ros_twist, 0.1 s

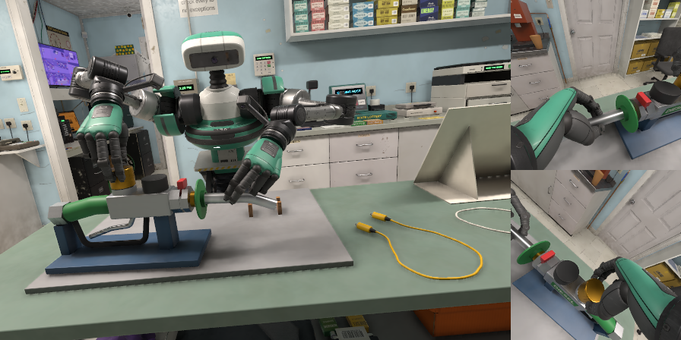R 663 -161 200, -3 -1 -100, 99 14 -4, 40, tips 13 18 124, 24 73 125, 6 73 125, -10 40 61, -21 40 55. L 676 61 132, 3 -60 -80, -100 5 -7, 14, tips 16 -31 124, 24 -60 125, 10 -61 125, -10 -43 56, -22 -42 51. Base. Camera 1233 111 329, -97 0 -26, 2 100 -9

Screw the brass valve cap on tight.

right_twist: {linear: {x: 0.000, y: 0.003, z: -0.001}, angular: {x: 0.01, y: 0.01, z: -1.87}}
right_gripper: {position: 0.025}
right_thumb: {thumb_x: 0.000, thumb_y: 0.000, thumb_z: 0.000}
right_index: {index_x: 0.000, index_y: 0.000, index_z: 0.000}
right_middle: {middle_x: 0.000, middle_y: 0.000, middle_z: 0.000}
right_ring: {ring_x: 0.000, ring_y: 0.000, ring_z: 0.000}
right_little: {little_x: 0.000, little_y: 0.000, little_z: 0.000}
left_twist: {linear: {x: 0.000, y: 0.000, z: 0.000}, angular: {x: 0.00, y: 0.00, z: 0.00}}
left_gripper: {position: 0.000}
left_thumb: {thumb_x: 0.000, thumb_y: 0.000, thumb_z: 0.000}
left_index: {index_x: 0.000, index_y: 0.000, index_z: 0.000}
left_middle: {middle_x: 0.000, middle_y: 0.000, middle_z: 0.000}
left_ring: {ring_x: 0.000, ring_y: 0.000, ring_z: 0.000}
left_little: {little_x: 0.000, little_y: 0.000, little_z: 0.000}
cmd_vel: {linear: {x: 0.000, y: 0.000}, angular: {z: 0.00}}
